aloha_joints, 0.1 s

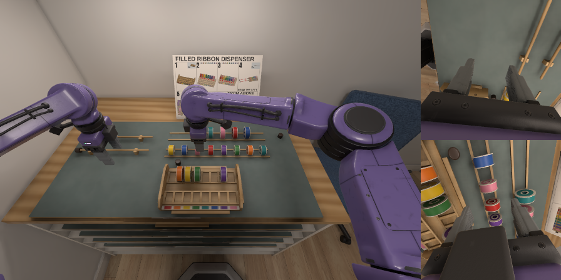R joints 104 10 79 82 -61 -94 10, 546 38 127, 25 0 -97, 97 0 25, 69. L joints 109 71 79 110 -44 -114 -13, 467 323 145, 0 0 -100, 100 0 0, 57. Torso joints 699. Base. Camera 129 0 593, 66 0 -75, 0 -100 0
[1.896, 1.236, 1.370, 1.921, -0.772, -1.997, -0.230, 0.60, 1.819, 0.168, 1.371, 1.432, -1.056, -1.638, 0.182, 0.73, 0.699, 0.000, 0.000, 0.000]

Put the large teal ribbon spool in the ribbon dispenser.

[1.896, 1.235, 1.370, 1.919, -0.771, -1.998, -0.230, 0.60, 1.745, 0.131, 1.397, 1.153, -1.086, -1.632, -0.052, 0.73, 0.699, 0.000, 0.000, 0.000]
